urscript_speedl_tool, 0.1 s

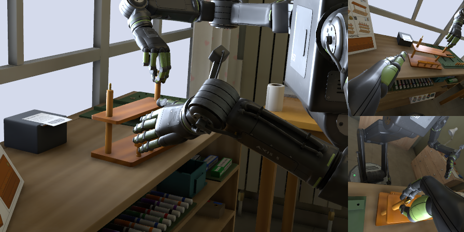R -28 298 1517, 4 100 -5, 57 -6 -82, 8, tips 15 37 124, 24 60 126, 6 60 125, -9 40 61, -20 40 55. L 50 311 1045, 35 57 74, 92 -7 -38, 28, tips 56 -104 74, 26 -141 100, 4 -153 102, -18 -145 97, -40 -123 85. Base. Camera 469, 2 26 97, 100 -6 0

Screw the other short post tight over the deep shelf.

speedl(in_tool([-0.003, 0.007, 0.003, -0.02, -0.04, 0.96]), a=5) # right
rq_move(255) # right
set_thumb([0.001, -0.009, 0.012]) # right
set_index([-0.001, 0.001, 0.011]) # right
set_middle([0.000, 0.000, 0.000]) # right
set_ring([0.000, 0.000, -0.010]) # right
set_little([-0.005, -0.002, -0.014]) # right
speedl(in_tool([0.000, 0.000, 0.000, 0.00, 0.00, 0.00]), a=5) # left
rq_move(181) # left
set_thumb([0.000, 0.000, 0.000]) # left
set_index([0.000, 0.000, 0.000]) # left
set_middle([0.000, 0.000, 0.000]) # left
set_ring([0.000, 0.000, 0.000]) # left
set_little([0.000, 0.000, 0.000]) # left
set_base([0.000, 0.000, 0.00])
